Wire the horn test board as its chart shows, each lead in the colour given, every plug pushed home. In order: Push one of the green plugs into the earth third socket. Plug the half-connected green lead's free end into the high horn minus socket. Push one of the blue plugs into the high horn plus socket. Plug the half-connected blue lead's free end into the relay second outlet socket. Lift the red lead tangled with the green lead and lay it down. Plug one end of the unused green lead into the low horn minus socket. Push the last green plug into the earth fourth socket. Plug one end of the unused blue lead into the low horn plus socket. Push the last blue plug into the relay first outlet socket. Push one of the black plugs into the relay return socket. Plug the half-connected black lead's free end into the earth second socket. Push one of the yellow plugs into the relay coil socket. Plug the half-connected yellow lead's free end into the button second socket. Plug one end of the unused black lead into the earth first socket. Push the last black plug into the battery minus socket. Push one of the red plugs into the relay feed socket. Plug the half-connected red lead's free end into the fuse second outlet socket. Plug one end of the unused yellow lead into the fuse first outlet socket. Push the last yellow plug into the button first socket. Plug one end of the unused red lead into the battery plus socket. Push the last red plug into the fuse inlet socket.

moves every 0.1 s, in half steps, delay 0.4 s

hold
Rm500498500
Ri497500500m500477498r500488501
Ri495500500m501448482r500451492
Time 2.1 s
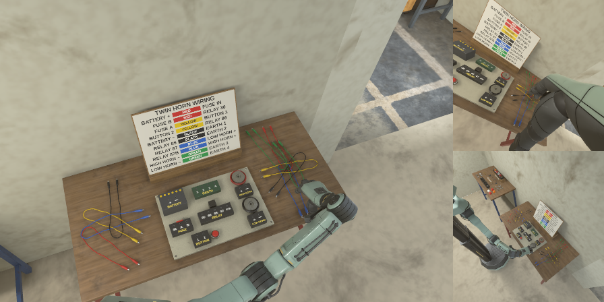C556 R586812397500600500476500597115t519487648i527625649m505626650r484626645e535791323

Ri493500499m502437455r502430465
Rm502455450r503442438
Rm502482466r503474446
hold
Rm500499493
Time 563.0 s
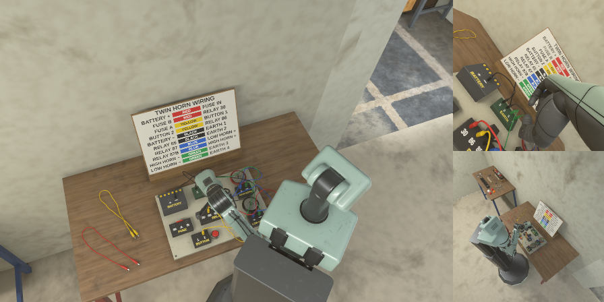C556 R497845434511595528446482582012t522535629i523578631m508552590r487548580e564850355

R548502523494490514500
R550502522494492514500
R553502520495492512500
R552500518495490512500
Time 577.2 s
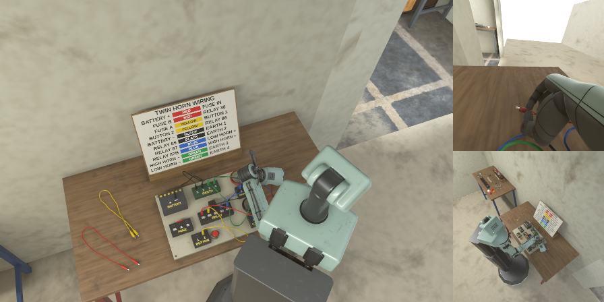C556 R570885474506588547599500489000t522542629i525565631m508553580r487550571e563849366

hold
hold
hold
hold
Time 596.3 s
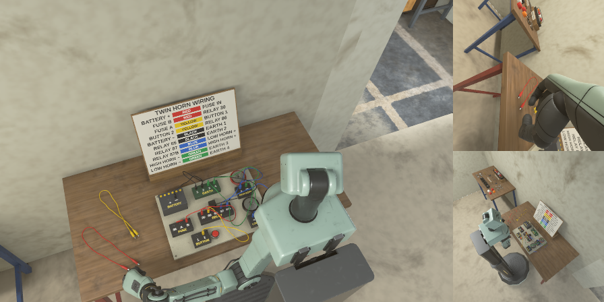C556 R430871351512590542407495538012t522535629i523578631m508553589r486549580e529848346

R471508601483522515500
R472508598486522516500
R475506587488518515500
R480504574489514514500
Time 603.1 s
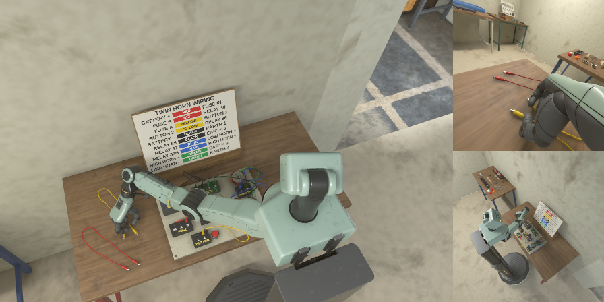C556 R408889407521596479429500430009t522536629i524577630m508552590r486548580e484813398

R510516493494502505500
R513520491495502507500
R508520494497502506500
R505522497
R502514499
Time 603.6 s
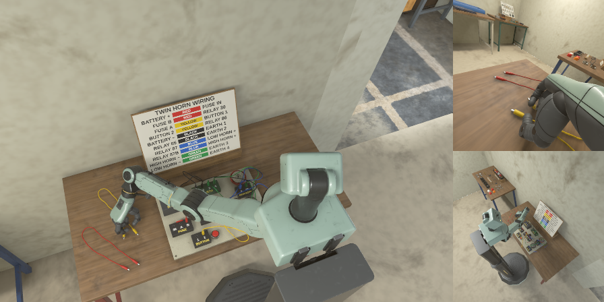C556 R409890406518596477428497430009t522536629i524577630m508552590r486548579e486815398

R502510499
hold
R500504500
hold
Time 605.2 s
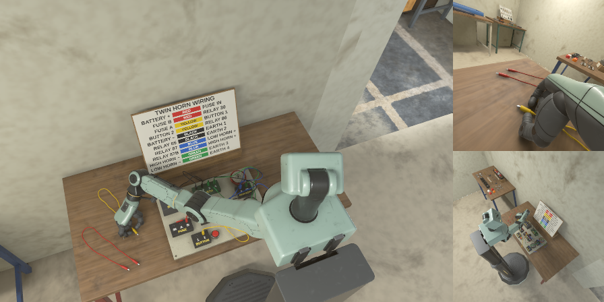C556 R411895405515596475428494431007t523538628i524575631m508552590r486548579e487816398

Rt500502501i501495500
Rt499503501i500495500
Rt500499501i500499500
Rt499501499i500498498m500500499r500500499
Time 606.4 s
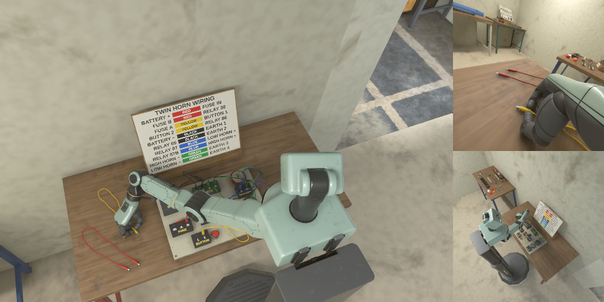C556 R411895405515596475428493431000t523541628i525566631m508552585r486548575e488817397

R501472502t500503499
R502470499
R502472499
R500478500t501503499r500500501
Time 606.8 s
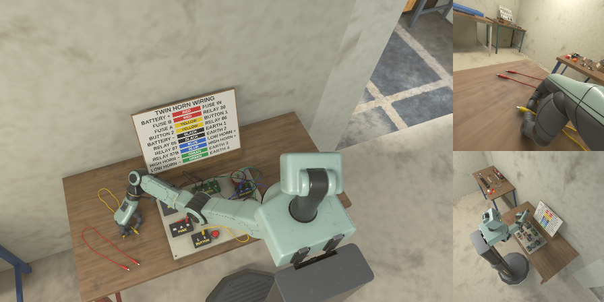C556 R411892405515596475428493431000t522542628i525565631m508553581r486550572e489818397

R500488500
hold
R499500498
hold
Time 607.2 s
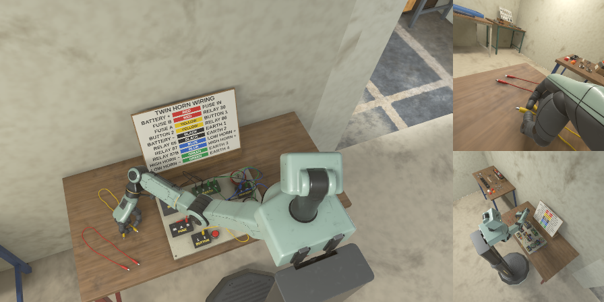C556 R411886405515596475428493431000t522542628i525565631m508553580r486550571e490820396

hold
hold
R505490502501506502500t501504498i500496498r500500499
R512478501505512504500m500501498r500500498
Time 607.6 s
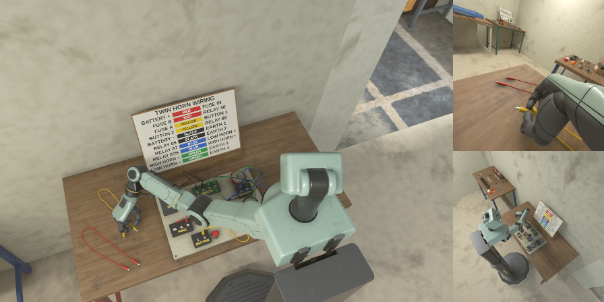C556 R411885405515596475428493431000t523542628i525565631m508553580r486550572e490820396

R518470500507516505500t501506498i501495498m500501497r500501497
R521466501508518507500t501507497i501494497r500501497
R521466501508518507500i501493497m500500498
R522464502508520507500t501509496i501491495
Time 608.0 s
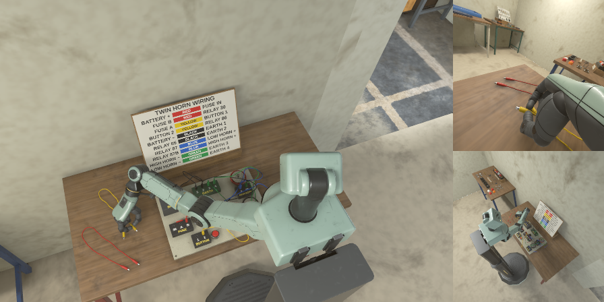C556 R412883405513596476425493434000t523542628i525565631m508553580r486550571e494824393

R523456501510522506500m500501499r500500499
R527452500513524507500t501510495i502490494
R528450501514526506500m500500499
R532452501514528506500
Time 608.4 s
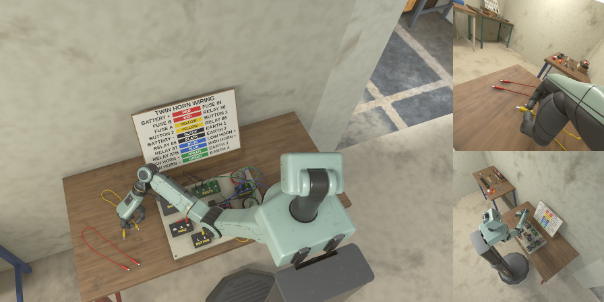C556 R416875406504598481416493446000t523542629i525565631m508553577r486551568e505834387

R538452503517532507500
R544454502519534506500
R556460500522538504500
R569470503526544502500
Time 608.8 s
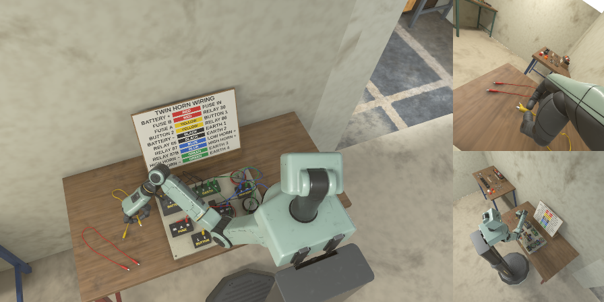C556 R422864406496600491408493463000t523542629i525565631m508554576r486551567e515841380

R581484503528546501500
R587494502529548499500
R582502502529546496500
R573506503529544494500
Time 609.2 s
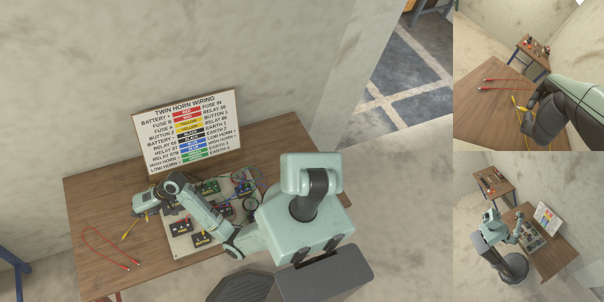C556 R434855408491599510401492490000t523542629i525565631m508554576r486551567e528847369

R560514503527544491500
R547518503526544489500
R534524500525544487500
R522530500524544485500
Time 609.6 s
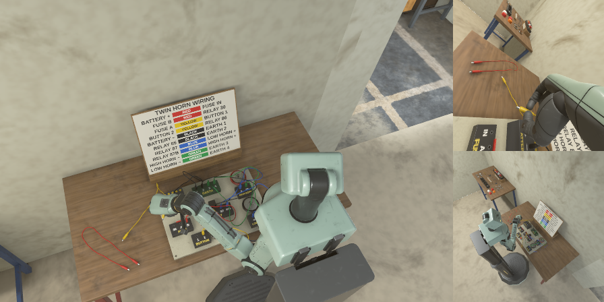C556 R452855410500595532403492524000t523542629i525565631m508554576r486551567e545850356

R514534502523544484500
R512534501521544480500
R511536499520544478500
R508536498518536482500
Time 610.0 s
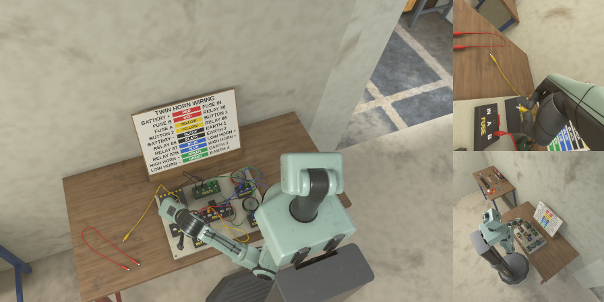C556 R461859411520587545416492553000t523542629i525565631m508554576r486551567e551850354

R508534498511526487500
R506534499507518492500
R503534501502510495500
R500530500
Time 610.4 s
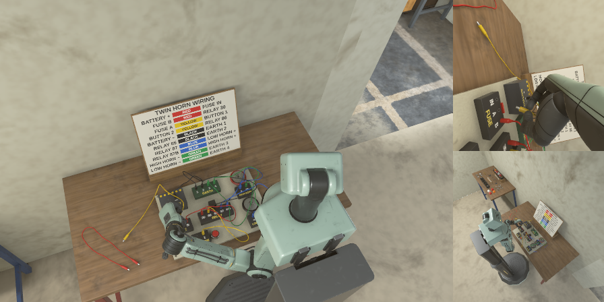C556 R465866411546575547435492576000t523542629i525565631m508554576r486551567e542850355

R500524500t501509495i502492495
R500518500t501506497i501495497
R500510500t501505498
R500504500
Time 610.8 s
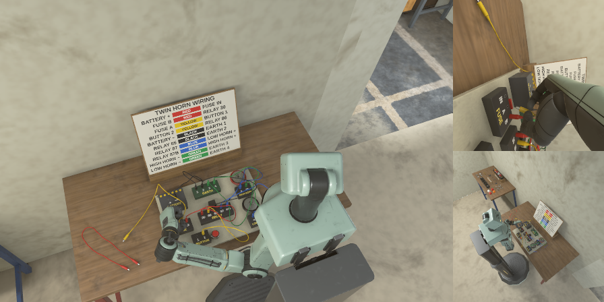C556 R466873411553572545442492581000t523542629i525565631m508554576r486551567e540850355

hold
Ri501496498
hold
R501502502
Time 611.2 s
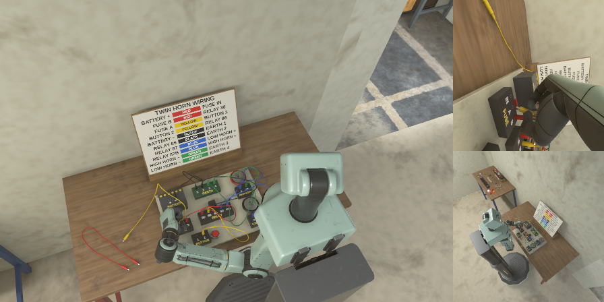C556 R466875411553572545442492581000t523542629i525565631m508554576r486551567e540850355

R503508505
R504512507502498499500
R502510508
R502508508
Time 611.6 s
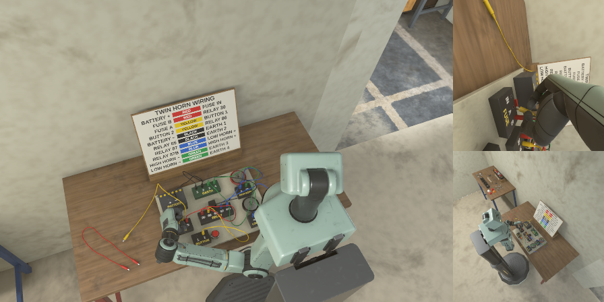C556 R466876411553572545441492581000t523542629i525565631m508554576r486551567e540850355

R501506506
R503506505
R502504504
R502504504
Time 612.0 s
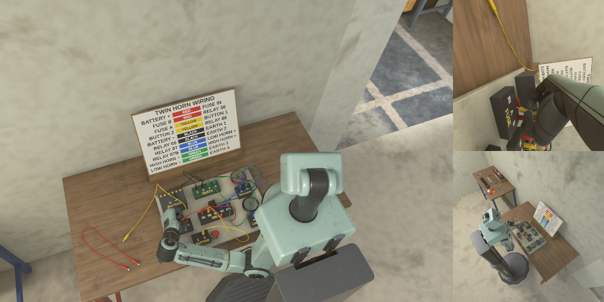C556 R467878413553571546441492580000t523542629i525565631m508554576r486551567e541850355

R501502502
hold
R495500496503500494500
R492500493508502489500
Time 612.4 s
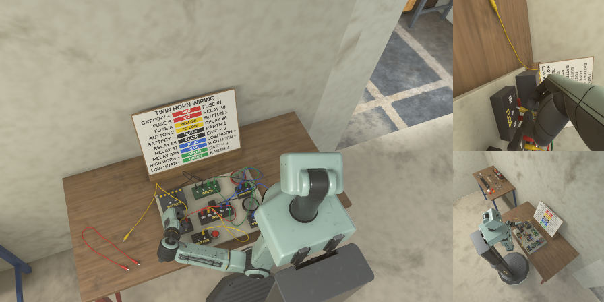C556 R467879414553572546441492580000t523542629i525565631m508554576r486551567e542850355

R491500491510502488500
R490500489507500487500t501506497i501495497
R491500491507500487500t501507497i501494497
R489502492510502488500t501508496i501493496
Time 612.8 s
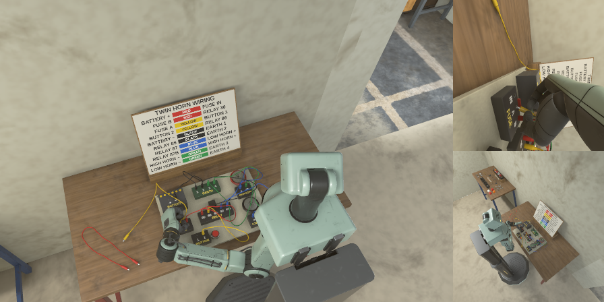C556 R466879413556568548441492580000t523542629i525565632m508554576r486551567e540850355

R489502492510502488500i501492496
R490502494508502489500t502509495i502491495
R495502496503500494500t502508496i502492496
Rt502509495i502491495
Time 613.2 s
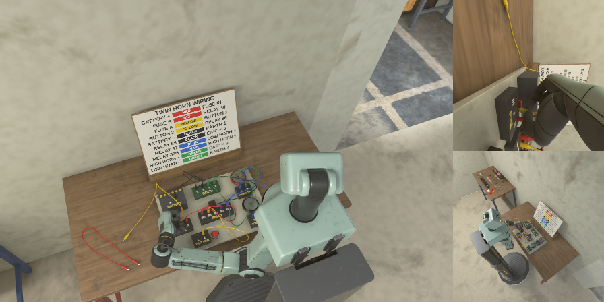C556 R465878411562559551441492580000t522542629i525565632m508554576r486551567e535849355

Rt502510495i501490494
hold
hold
Rt502507497i502493497
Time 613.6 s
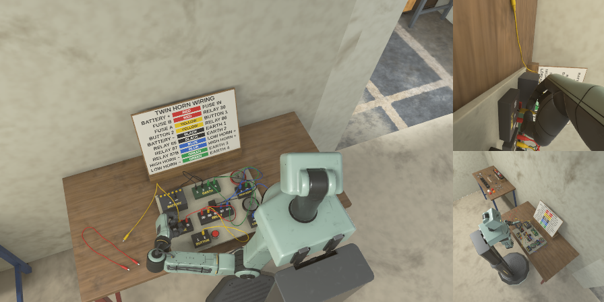C556 R464878410565554553441492580000t523542628i526566632m508554576r486551567e532849355

hold
Rt502510495i502490494m500500501r500500501
Rt502513493i502487492
R498502501t502516491i502484489
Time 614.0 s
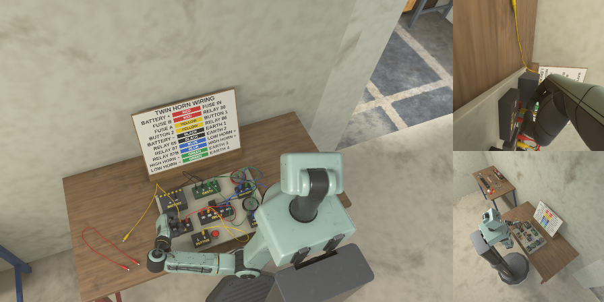C556 R464878410565554553441492580000t522542628i525566632m508554576r486551567e532849354

R498502501502500499500t503515492i503485491m500500499r500501499
R502504499503500496500t503512493i503488492
R503504496503500494500t503515492i502485490
R500504500503500494500t503517491i501483488
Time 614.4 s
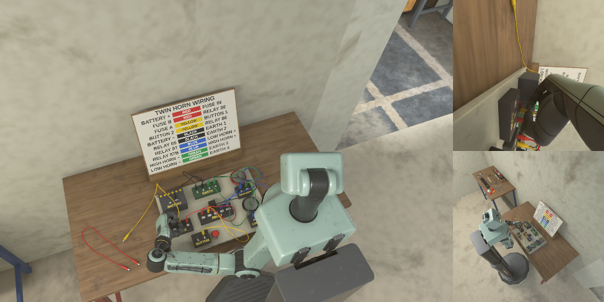C556 R463878410565554553441492580000t522543628i525566632m508554576r486551568e532849355

R502504504503502494500t504519489i498481486
R504502500t505521488i501479485
R507502496498500501500t505517490i503482488m500501499
R503504501497498504500t504513493i502485491r500500499
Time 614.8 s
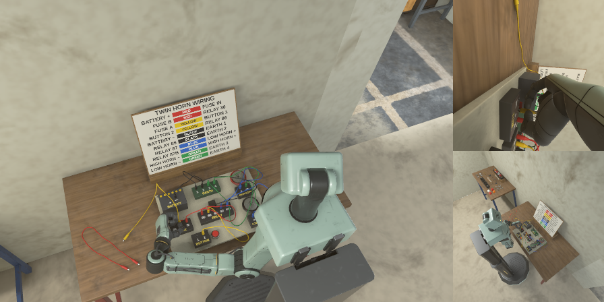C556 R463879410567551554441492580000t521543628i528566632m508554575r486552567e531849354

R497504504497500504500t504514492i503485490
R499502498496500505500t504517491i504483489m500500501
R502502495496500505500t504519489i504481486r500500501
R497502499497500504500t504521488i505479485
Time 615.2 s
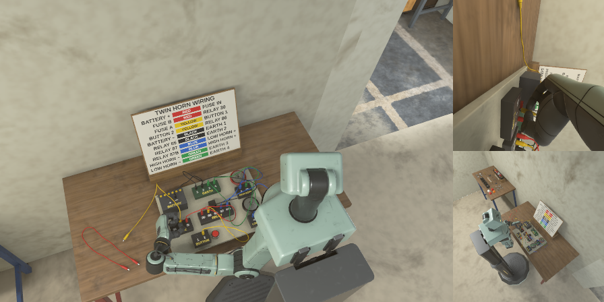C556 R464879410567551554441492580000t522543628i525566632m508555575r486552567e532849354

R496504505t504523486i505477483
R496504502
R500502496
R500502496i505477482
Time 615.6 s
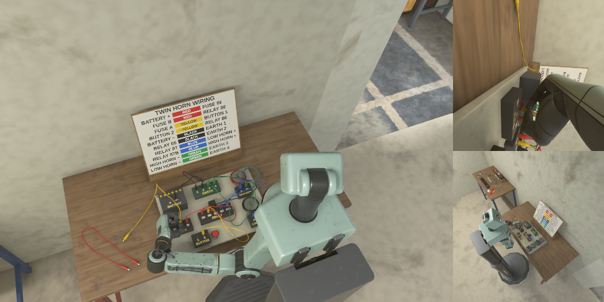C556 R464879410566554553441493581000t523543628i525566632m508555575r486552567e532849355

R497502499
hold
hold
R497506499
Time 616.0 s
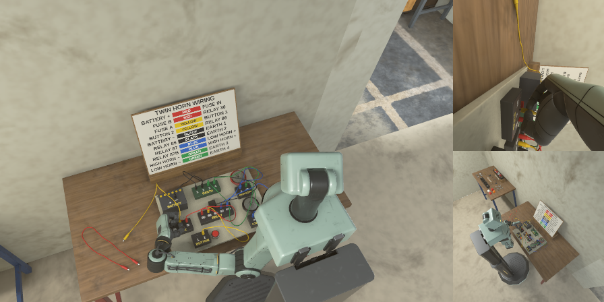C556 R464879410565554553441492581000t523543628i525566632m508555576r486552567e532849355

R497510499
R501512497
R503514496
R502516499
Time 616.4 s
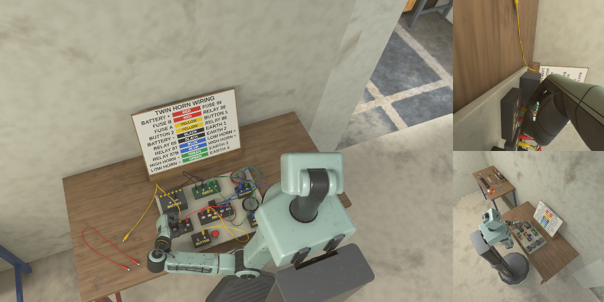C556 R464879410565554553441492581000t522543628i525566632m508555576r486552567e532849355

R501514502
R499516503
R498518501
R499516498t504522487
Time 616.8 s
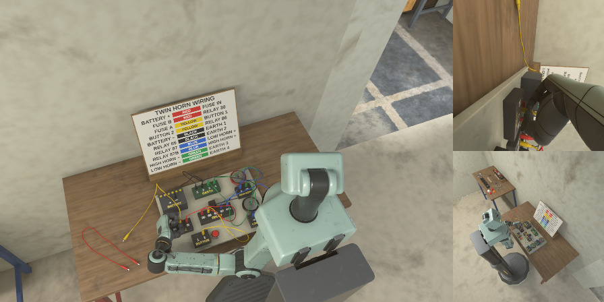C556 R464881410565554553441492581000t522544628i525566632m508555576r486552567e533849354

R498516496
hold
R499516498
R500516500499498498500
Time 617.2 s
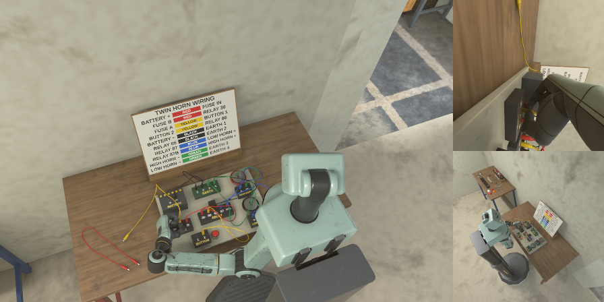C556 R464881410565554553441492581000t521544628i524566632m508555576r486552567e532849355

hold
hold
R500508500
R500500500
R500496500
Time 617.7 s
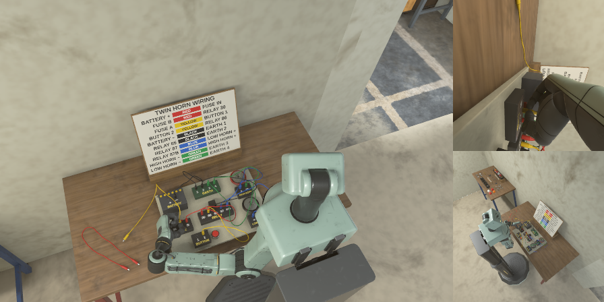C556 R464881410565554553441491580000t521544628i524566632m508555576r486552567e533849354

hold
R500496500t504518489i505480485m500500499r500500499
Rt503518490i504480486
Rt503520488i505479484
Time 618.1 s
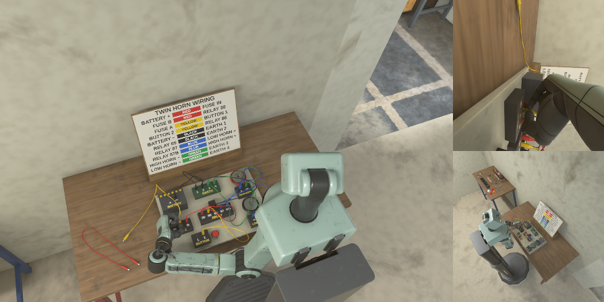C556 R464881410565554553441492580000t521544628i525566633m508555576r486552567e533849354

R500498500t503522486i505477482m500500501
Ri505477483r500500501
hold
Rt502517490i504482488
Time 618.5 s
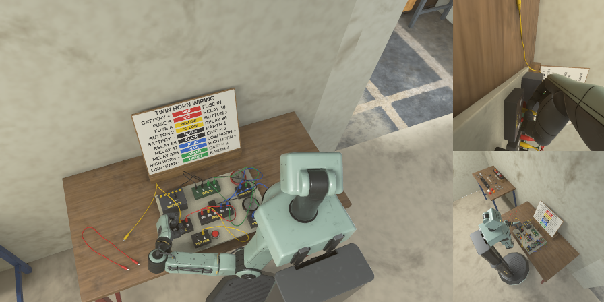C556 R464881410565554553441492580000t522543629i525566632m508555575r486552567e533849355

R500502500t501506497i501493496r500500499
R500504500t500499500i501500500r500500499
R500506500i500501500
Rt500499500
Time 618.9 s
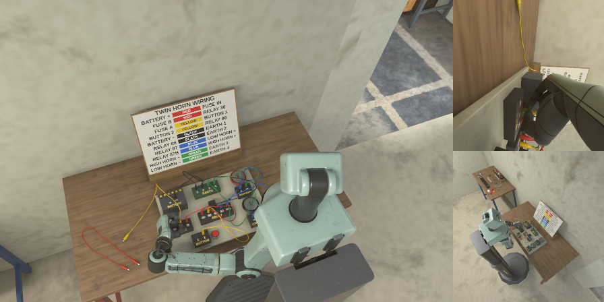C556 R464881410565554553441492580000t522543629i525566632m508555576r486552567e533849355

Rt501499500i500501500
R500502500t501496500i500504500
R498498496t500492500i499510499m500499504r500498504
R495494496i499513498m500498508r500498506
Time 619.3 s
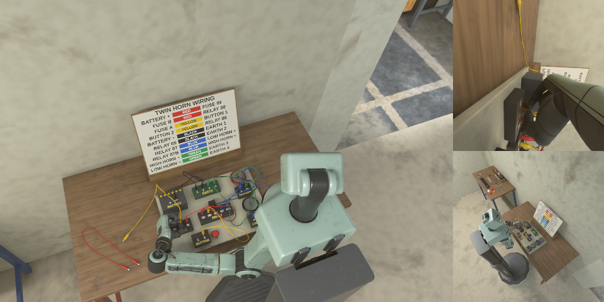C556 R464881410565554553441492580000t522542628i525567632m508555576r486552566e533849355

R489480492496500505500t500496500i499508499m500498509r500499506
R484464490492500511500t500500501i500501500m500499508r500499507
R483448489489500517500t500502500m500500505r500499506
R485442488485498519500i500498500m500500503r500498505
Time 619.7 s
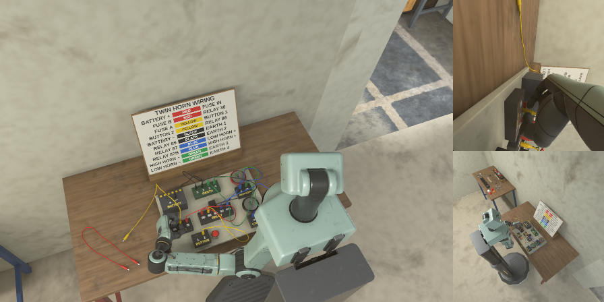C556 R464880410565554553441492580010t522535628i524576631m508553580r486550570e532849354

R488452490488498515500m500500502r500499503
R492468493492500511500
R495486496497500506500i500499500
R498496501
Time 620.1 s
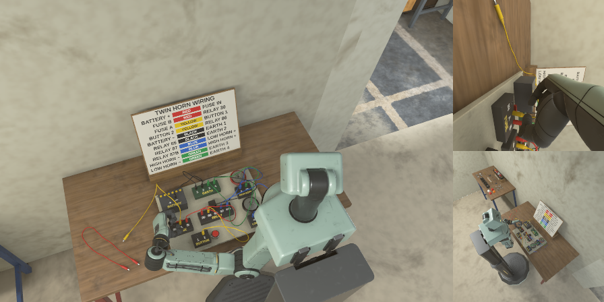C556 R460871407558566549441492580009t522536629i524577631m508552588r486549578e531849354

hold
R500500500
hold
R495502498497498504500
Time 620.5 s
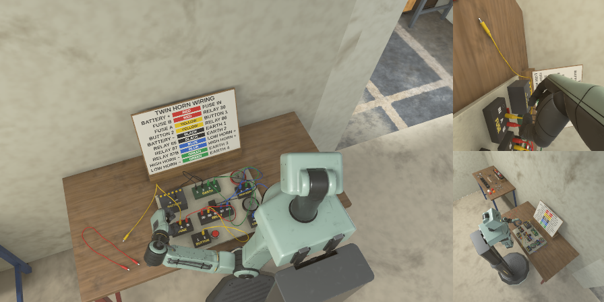C556 R458867406554571546441492580008t522537628i524576631m508552589r486548579e531849355

R486506498491496509500
R473510496486492516500
R461512495481488524500
R452516494473484530500
R444518493468482534500
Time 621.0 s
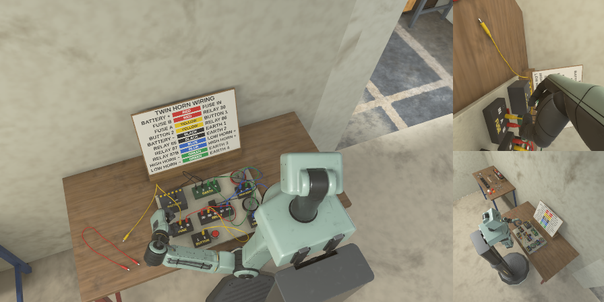C556 R457867406552572546440492580008t522537628i524576631m508552589r486548579e531849355

R438520494465482536500
R434520498462482535500
R430520509461482534500
R427520520461482534500
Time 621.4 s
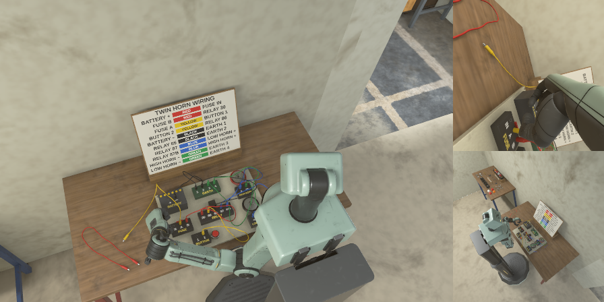C556 R447871404533587536434494575008t522537628i524576631m508552589r486548579e532849356

R422520532459482535500
R418520542458484533500
R418520551459484530500
R420520555461486529500
